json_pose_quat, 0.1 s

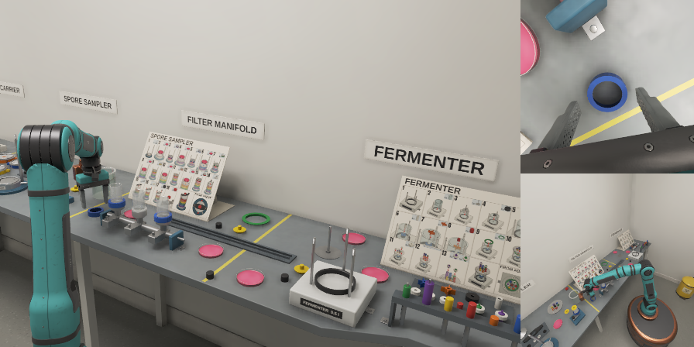R 395 579 50, 0 0 -100, -100 -1 0, 75. Base. Camera -167 -1050 745, 62 72 -33, 76 -64 3
{"arm": {"position": [0.395, 0.579, 0.050], "rotation": [0.001, -0.709, 0.705, 0.001], "gripper": 0.075}, "base": [0.000, 0.000, 0.000]}

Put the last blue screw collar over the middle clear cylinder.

{"arm": {"position": [0.394, 0.579, 0.039]}}
